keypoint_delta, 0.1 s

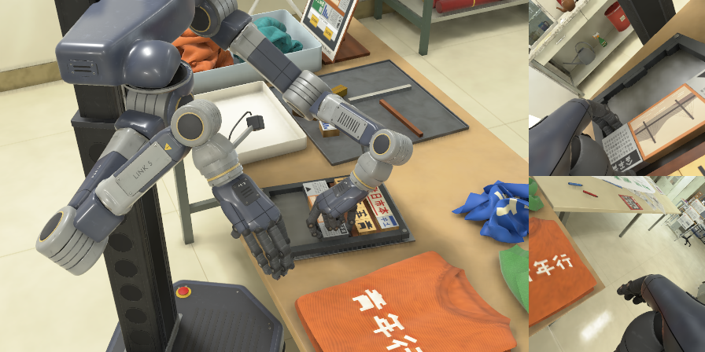R -36 797 869, 0 100 0, 72 0 -69, 96, tips 15 -12 123, 21 106 124, 4 106 125, -13 107 122, -28 104 102. L 112 1031 1182, 0 100 0, 98 0 19, 52, tips 15 -13 125, 24 -79 125, 6 -80 125, -10 -43 56, -22 -42 51. Base. Camera 1063, -2 60 80, 100 4 0

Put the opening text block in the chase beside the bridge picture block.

R500500500r500500500 L500500501486499497515499503t501492499i500504499m500504499r500500500l500500500 B500500500
